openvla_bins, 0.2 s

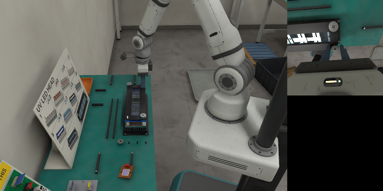R -4 -61 1224, 1 79 61, -3 -61 79, 32. Base. Camera 1600, -1 -79 -61

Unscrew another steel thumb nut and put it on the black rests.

128 128 128 128 128 128 74 128 128 128
